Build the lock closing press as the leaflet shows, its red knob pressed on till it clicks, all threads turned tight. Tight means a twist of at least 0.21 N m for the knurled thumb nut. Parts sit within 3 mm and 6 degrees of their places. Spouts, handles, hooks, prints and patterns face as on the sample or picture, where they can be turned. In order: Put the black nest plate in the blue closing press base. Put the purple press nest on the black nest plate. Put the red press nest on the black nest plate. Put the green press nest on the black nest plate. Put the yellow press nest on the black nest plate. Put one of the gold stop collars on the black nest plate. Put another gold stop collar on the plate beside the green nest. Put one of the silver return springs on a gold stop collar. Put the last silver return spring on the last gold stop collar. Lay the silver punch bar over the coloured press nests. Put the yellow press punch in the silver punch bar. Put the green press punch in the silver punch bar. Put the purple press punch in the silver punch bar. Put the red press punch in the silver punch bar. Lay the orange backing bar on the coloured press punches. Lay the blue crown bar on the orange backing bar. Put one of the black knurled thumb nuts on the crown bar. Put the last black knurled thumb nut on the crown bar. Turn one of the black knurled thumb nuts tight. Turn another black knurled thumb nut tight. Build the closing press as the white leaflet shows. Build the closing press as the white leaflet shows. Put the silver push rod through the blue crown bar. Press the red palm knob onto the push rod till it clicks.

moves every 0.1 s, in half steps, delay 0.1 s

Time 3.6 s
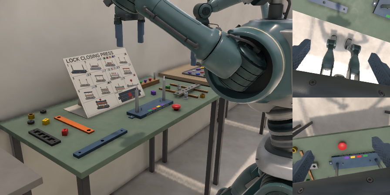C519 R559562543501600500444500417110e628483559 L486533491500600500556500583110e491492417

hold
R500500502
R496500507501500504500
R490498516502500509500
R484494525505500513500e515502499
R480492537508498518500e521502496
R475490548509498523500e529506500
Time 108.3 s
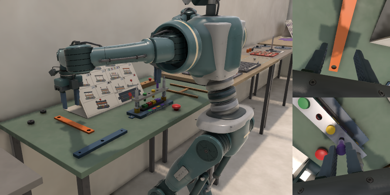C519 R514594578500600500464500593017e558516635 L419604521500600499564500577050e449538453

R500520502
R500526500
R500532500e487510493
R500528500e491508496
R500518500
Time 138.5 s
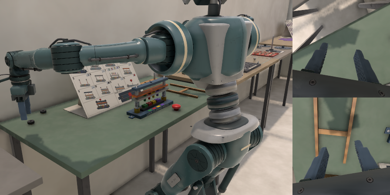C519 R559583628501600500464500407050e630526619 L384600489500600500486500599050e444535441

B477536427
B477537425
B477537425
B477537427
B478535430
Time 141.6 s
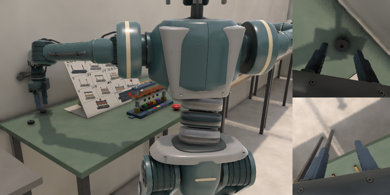C519 R604583571501600500419500441050e659526520 L373617555500600500517500599050e408541492

L502530500
L498526498
L498514500
L500504500
hold
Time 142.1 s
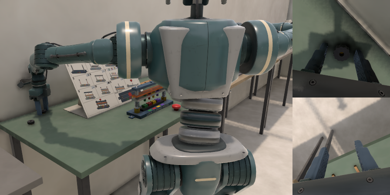C519 R604583571501600500419500441050e659526520 L373624555500600500517500598050e409544494

L500500500500500500460
L500500500500500500460
L500500500500500500460
L500500500500500500460
hold
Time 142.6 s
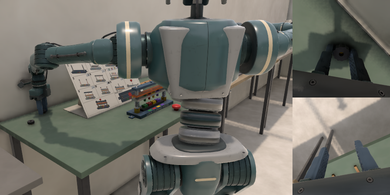C519 R604583571501600500419500441050e659526520 L373624555500600500517500598029e409544494

hold
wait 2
L508478492
L520458484500504500500
L538452465500508498500
L556456451498510498500
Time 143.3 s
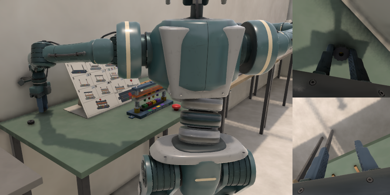C519 R604583571501600500419500441050e659526520 L375620553500600500519500598028e407541489

L568456439499512496500
L578456435499514496500
L581456436499514496500
L586456443499510496500
L592458461497504495500
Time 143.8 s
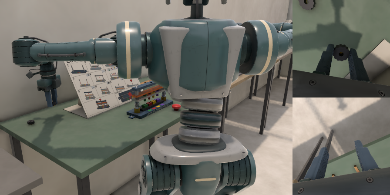C519 R604583571501600499419500441050e659526520 L394607538502600500530499595028e404536465

L601460479497496495500
L604466500498488498500
L604472521500480498500
L603476537500474498500
L598480548498472500500
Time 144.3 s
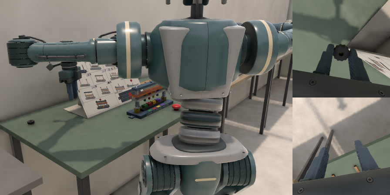C519 R604583571501600500419500441050e659526520 L421597534504600500523499597028e404535461

Re500500498 L595482551498470500500e504496587
L595482553500470500500
L595480553502468500500
L595484551500468500500
L595484551500470502500
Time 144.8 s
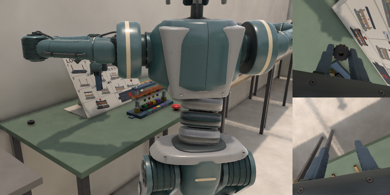C519 R604583571501600500419500441050e659526520 L448592548503600501495499600028e406534484

L595482553502470502500
L595480553502468500500e551486595
L595482551500468500500e556486590
L595482551500470500500e563486585
L595482551500470500500
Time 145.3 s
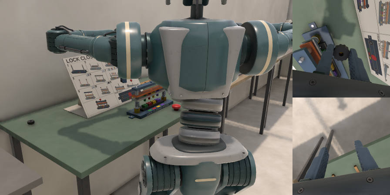C519 R604583571501600500419500441050e659526520 L475587563502600501466499594028e418531512

L595482551500470500500
L595482551500470500500
L593482553502470500500
L593482553502468500500
L595486551500470500500
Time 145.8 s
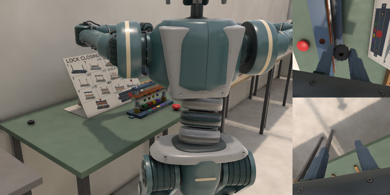C519 R604583571501600500419500441050e659525520 L502582578500600501440500580028e441528532

L592492549500472500500
L568506537502478500500
L540520523502486500500
L516518512
hold
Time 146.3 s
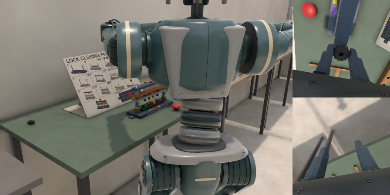C519 R604583571501600500419500441050e659525520 L522582589499600501423499564028e463528542

hold
hold
L500514500
L500526498498500500500
L498526498
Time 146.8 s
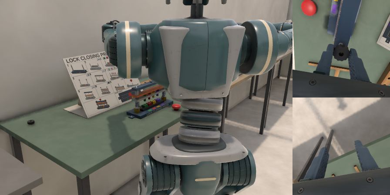C519 R604583571501600500419500441050e659525520 L523584589500600501423499564028e464529542

L498520500
hold
hold
L498502500
hold
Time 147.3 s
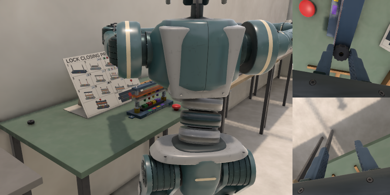C519 R604583571500600500419500441050e660525520 L523588589500600500423500564028e464531542

L498502500500500500510
L498502500500500500508
L500500500
hold
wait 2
L495478497
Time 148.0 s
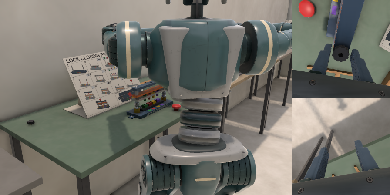C519 R604583571501600500419500441050e659525520 L523589589500600500423500564036e463532542

L486460491
L463468480
L440490466500500500513
L420504456
L409510449e409498458
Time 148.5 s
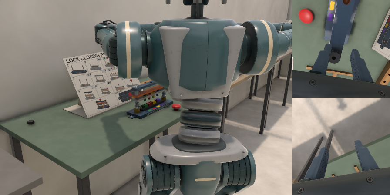C519 R604583571500600500419500441050e659525520 L515583584500600501423500564038e454529539

L405512447
L405512447
L407512447
L407514447
L405514447498500502500
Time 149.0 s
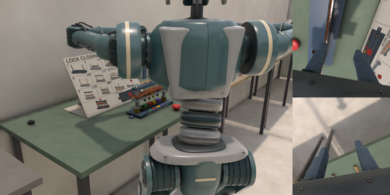C519 R604583571500600500419500441050e659526520 L489586570500600501423500564049e429530523

L405512447
L405512447
L407512447
L407512447e455502404
L407512447
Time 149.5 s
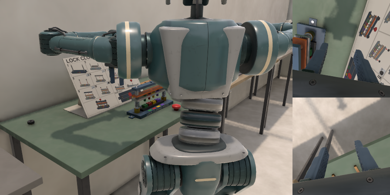C519 R604583571500600500419500441050e659526520 L463589555500600500423500564049e411533499

L405512449
L405512447
L407512447
L407512449
L404514451
